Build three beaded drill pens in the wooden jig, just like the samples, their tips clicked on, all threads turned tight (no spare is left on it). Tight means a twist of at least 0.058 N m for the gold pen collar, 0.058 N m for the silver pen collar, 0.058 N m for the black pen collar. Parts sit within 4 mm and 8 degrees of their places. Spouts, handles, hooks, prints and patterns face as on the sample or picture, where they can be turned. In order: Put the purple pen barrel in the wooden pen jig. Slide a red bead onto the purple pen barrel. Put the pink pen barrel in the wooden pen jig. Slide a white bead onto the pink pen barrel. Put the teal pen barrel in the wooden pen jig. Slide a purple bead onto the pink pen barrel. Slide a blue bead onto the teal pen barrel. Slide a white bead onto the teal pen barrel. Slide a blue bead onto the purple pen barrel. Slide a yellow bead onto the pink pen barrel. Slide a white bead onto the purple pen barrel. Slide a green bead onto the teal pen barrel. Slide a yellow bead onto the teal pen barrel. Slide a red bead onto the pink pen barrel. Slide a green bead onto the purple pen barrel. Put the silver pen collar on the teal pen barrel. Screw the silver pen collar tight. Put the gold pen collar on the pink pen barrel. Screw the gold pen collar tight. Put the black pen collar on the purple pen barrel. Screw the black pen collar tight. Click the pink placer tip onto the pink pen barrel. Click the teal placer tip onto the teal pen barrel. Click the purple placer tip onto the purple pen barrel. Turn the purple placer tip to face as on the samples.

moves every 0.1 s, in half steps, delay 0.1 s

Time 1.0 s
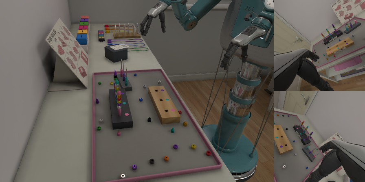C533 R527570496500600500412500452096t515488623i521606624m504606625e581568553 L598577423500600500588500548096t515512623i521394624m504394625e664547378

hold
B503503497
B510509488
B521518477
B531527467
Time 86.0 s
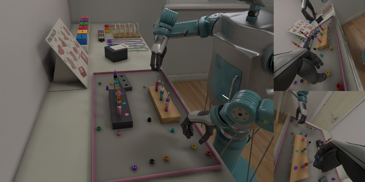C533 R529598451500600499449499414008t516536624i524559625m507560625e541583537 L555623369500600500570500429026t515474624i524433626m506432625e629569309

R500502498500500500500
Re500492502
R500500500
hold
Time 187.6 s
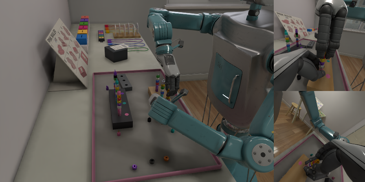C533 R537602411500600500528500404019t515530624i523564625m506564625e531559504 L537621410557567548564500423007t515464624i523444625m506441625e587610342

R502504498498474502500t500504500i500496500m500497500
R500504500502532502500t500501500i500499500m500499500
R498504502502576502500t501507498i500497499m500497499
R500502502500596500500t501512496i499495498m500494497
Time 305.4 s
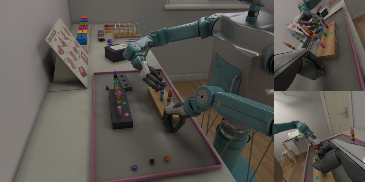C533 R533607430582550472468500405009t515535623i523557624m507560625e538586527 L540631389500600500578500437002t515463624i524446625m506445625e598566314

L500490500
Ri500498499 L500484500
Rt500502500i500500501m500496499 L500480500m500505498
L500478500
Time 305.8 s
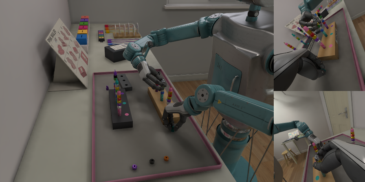C533 R533607430582550472468500405009t515534623i523556624m506560625e538586527 L540628389500600500578500437002t516462624i524446625m506445625e599565314

L500466500500494500500
Rt500504499i500499499 L500446502500486500500
L499424506500476500500e496466501
L498410510500468500500e487456506
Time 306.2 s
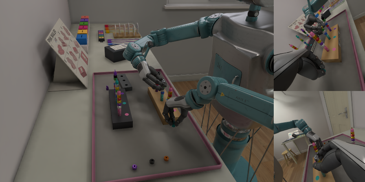C533 R533607430582550472468500405010t515533624i523557625m506560625e538586527 L540621389500600500581500441002t516462624i524446625m506445626e599563314

L497402516500464500500
L496400524500462500500t499494498
L493406537500460500500i499502499
L493414552500460500500
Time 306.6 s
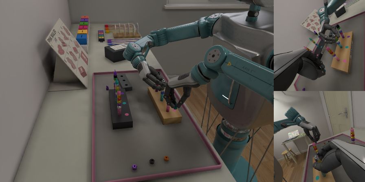C533 R533607430582550473468500405010t515533624i523556624m506560625e538586527 L540599393500600500594500466002t515462624i524446625m506445626e591551319

L490432569500462500500t500494498e416428573
L487456587500462500500e408430598
L485482597500462500500e407442616
L484502601500462500500
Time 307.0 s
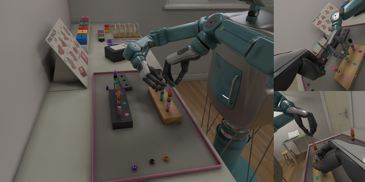C533 R534607430582550473469500405010t515533624i523556624m506560625e539586527 L538586409500600500600500493002t515462624i523446625m506445626e573537337

L488516593500464500500
L491530578500468500500
L493534552502478500500
L496528524502488500500
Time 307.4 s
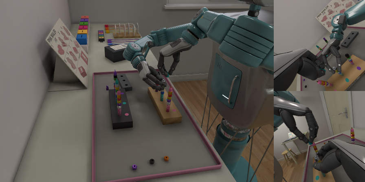C533 R533607430582550473468500405010t515533624i523556624m506560625e539586527 L535589425501600499599500516002t515462624i523446625m506445626e562534356

L499518508
L500510502
hold
hold
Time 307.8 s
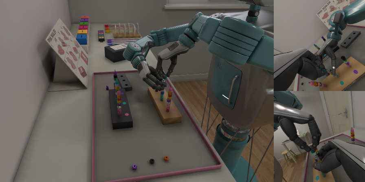C533 R533607430582550473468500405010t515533624i523556624m506560625e539586527 L535594428500600500598500521002t515462624i523446625m506445626e559536361

hold
Li500501500m500506497
hold
hold
Rt501507499i500498500m500494498 L497502504500504500500
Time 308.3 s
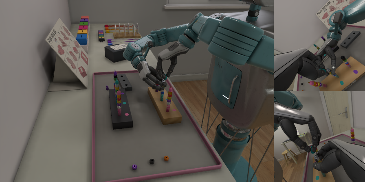C533 R533607430582550472468500405010t515533624i523556624m506560625e539586527 L535594428500600500598500521002t515462624i524446625m507445626e559536361

Rt502508498 L496504510500506500500
Rm500493498 L494504511500508500500
Rt501508498i499497499m499493497 L494504509500508500500
L497508506
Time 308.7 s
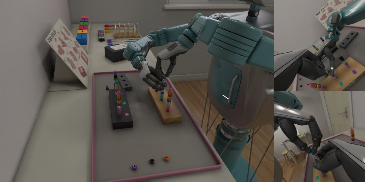C533 R533607430582550472468500405008t516534624i524556625m507559625e539586527 L534595430500600500599500517002t515462624i524446625m507445626e559537361

Rt501510497i499497499m499492496 L499512504
Rt501513496i499496499m500491496 L500514502
Rt501515495m500490496 L500516500e500498502
Rt502516494i499495498 L502518498e500500502
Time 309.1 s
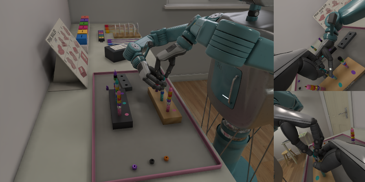C533 R533607430582550472468500405007t516534624i523555624m507559625e539586527 L533596431500600500599500515002t515462624i524446625m507445625e558538361

Rt502518494i499494498m498489495 L502520498e498506502
Rt502519493m498488494 L502522498e496510499
Lt500491497i500502499m499507497e496510499
L502520500
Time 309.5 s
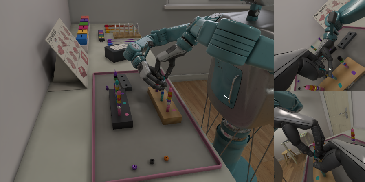C533 R534607430582550472468500405006t516535624i523554624m506558625e538587527 L533597431499600500599501516003t515462624i524446626m507444625e558538362

Lt501490497i499506498m500506498
hold
Lt501489496m500507497
Lt501488496i498507497m499508497
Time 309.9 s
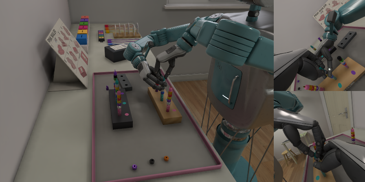C533 R534607430582550472468500405006t516535624i523553624m506558625e539587527 L533597431499600500599501516001t515461624i525446625m507444625e558538362

hold
hold
L504518499
L504520499
L504522499
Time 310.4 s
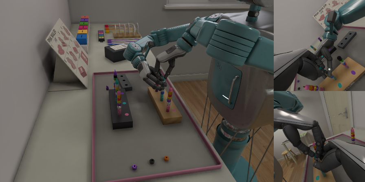C533 R534607430582550472468500405006t516535624i523553624m506558625e539587527 L533598431499600500599501516000t515460623i525446625m506444625e558538362

L502524498
L502526498
Rt501518493 L504528499
L504530499
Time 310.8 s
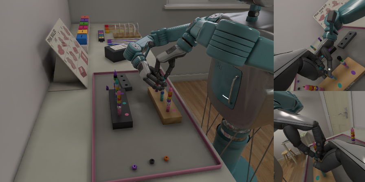C533 R534607430582550472468499405006t516535624i523553624m506558625e539587527 L533598431499600500599501516001t515460623i525446625m506444625e558538362

hold
hold
Lt501486495m500509496
hold
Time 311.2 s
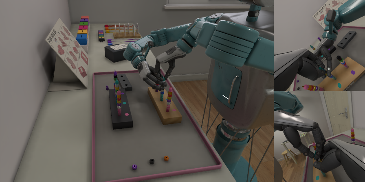C533 R534607430582550472468500405005t515536624i523553624m506558625e538587527 L533599431499600500599501516002t515462624i525446625m506444625e558539362

Lt502483494i497508497m500510496
hold
Rt500509497i500498499m500493497 L504516499t502482494
R498500498t500501500i500500501m500499500 L504502499t502484494i498507497
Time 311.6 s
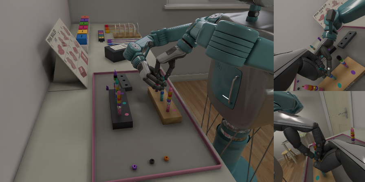C533 R534607430582550472468500405005t515536624i523553624m506558625e538587527 L533599431499600500599501516002t515462624i524446625m506444625e558539362

Rt500499500i500501500m500501500 L505496497500496498500t501485495i498507498m500509497
R496500497i500502500m500502500 L505498493500490498500t501487495
Rt500500499i500502499m500502499 L505500493500490498500t501488496i498506498m499509496
R496502497t500499500i500502500m500503500 Lt501489496
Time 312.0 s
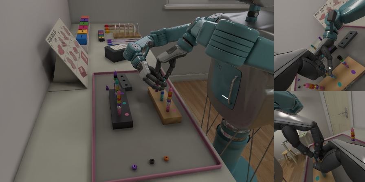C533 R534607429582550473469500405010t515532624i523555625m506560625e538587527 L534598430499600500598500519001t515461624i524446625m507443626e558538362

Rt500492500i500512500m500508500 L500502498500498500500
Rt500488500i500517500m500509500 Lt501490497
R500500500i501512500m500507500 Lt501493498i499503499m500507497
Rt500497500i501504500 Lt501492498i499504499
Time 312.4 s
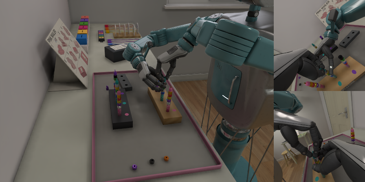C533 R533607429582550472468500405031t515523624i523569625m506569625e538587526 L534598429500600500598500521001t515462624i523447625m506444626e558538362

Lt501490497
Lt501488496i499505498m500507496
Rt500501500 L500502500
R498500502t500503500i500499500m500498500 Lt501491497i499503498m499506497
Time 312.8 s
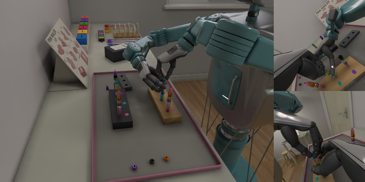C533 R533607429582550472468500405034t515522624i524571625m506571625e538586526 L534598429500600500598500521001t515462624i524447625m507444626e558538362

R491496505502500502500t500504500i500497500m500496500 Lt500497499i500501500m500502499
R483490507503502505500t500504500m500496500 Lt500501500i500499500m500499500
R470482511509506516500t499500500i500501500m500501500 L500504500t500502500i500498500m500498500
R460478517516512525500t500503499i500499500m500499499 L500506500t500502500i500498500m500498500
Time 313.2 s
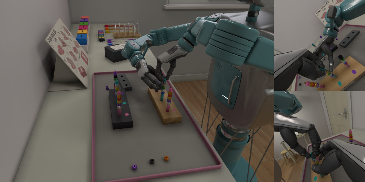C533 R530605430579555473467501406027t515526624i524568625m506568625e537584527 L534598429500600500598500521005t515464624i524445625m506443626e558538362

R456474521519514532500t500501500m500499500 L500504500t500503500i500497500m500497500
R455476523519514532500i500501500m500499500 L500502500t500506500i499493500m500493500
R456478521519514532500t500505500i499499500m500498500e497442518 L500496500t500510500i500486500m500488500
R455478523519514532500t501510498i499496499m500496499 L500492500t500501500i499493500m500495500
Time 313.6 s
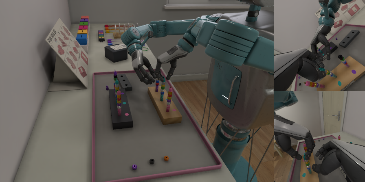C533 R521601434564572474458505409026t515527624i524569625m506567625e536575530 L534598430500600500598500521014t515468624i524440625m506438625e558538362

R457478523519514532500t501510497i499495499m500495498 L498486500502504498500t500504500i499491500m500493500
R457482525521514532500t499496501i501502501m500502501 L498482498504510499500t500503500i500497500m500497500
R457482523521514532500t499492502i501501501m500503501 L498480498509518497500t500504500m500499500
R457484523519514532500 L499480496513526496500i501501500
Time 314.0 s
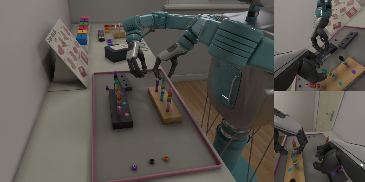C533 R511598440543588480447506415018t516532623i524567625m506565624e537564533 L534595429501600502599499516028t515473624i523431625m506430626e559537360

R457484523518514534500 L497482495516532493500i500501500
R457486525518514534500 L495482493517534493500
R457484525519512532500 L491482492517532495500
R457486525519512530500 L492484490517532495500
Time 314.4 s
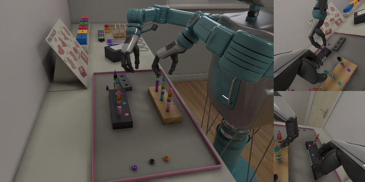C533 R500594446517598491437503422024t515528624i524566625m506566625e538555534 L533590429507599514599494490028t515474624i524432625m506432625e564542346

R455488525518512527500e503470496 L488486488517532495500e527524450
R450492528514510523500 L487490483517532495500
R435498535508506514500 L485496483515532495500
R421512545 L483502483515534495500
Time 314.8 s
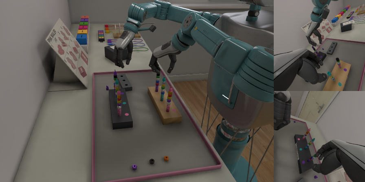C533 R490592451501600499432500427024t515528624i524566625m506566625e538551534 L532588426514596522595493470028t515474624i524432625m506432625e568546339

R417536546 L482506485517534495500
R426560542 L485508483517532495500
R444584533 L485508483517532495500
R461598524e495542493 L482508485515532495500
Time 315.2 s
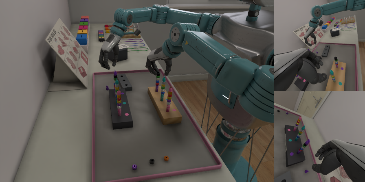C533 R474601460501600500431500427024t515528624i524566625m506566625e537557533 L529589423524593529585494447028t515474624i524432625m506432625e572554333

R477594514 L482508485515534495500
R489578506 L484508485515532495500
R496556501 L486508485513526496500
R498534500 L490508490511518498500
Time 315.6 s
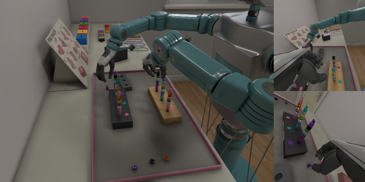C533 R470621463501600500431500427024t515528624i524566625m506566625e536567531 L525590420536588532569498428028t515474624i524432625m506432625e571564333

R500516502 L495504495506510499500
L498502498
R500502500
hold
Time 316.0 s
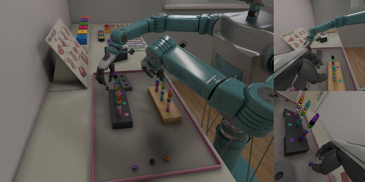C533 R470623463500600500431500427024t515528624i524566625m506566625e536568531 L524591419538586533566500425028t515474624i524432625m506432625e570566334

hold
hold
R502510500
R502522502
R502532502
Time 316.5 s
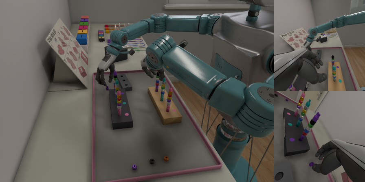C533 R470624463501600500431500427024t515528624i524566625m506566625e536568531 L524591419538586533566500425028t515474624i524432625m506432625e570565334

R500532502t500503500i500498500m500498500
R500526500i500499500m501500500
R500518498t500507499i499498500m500498500
R500508498t499500500i500501500m500501500
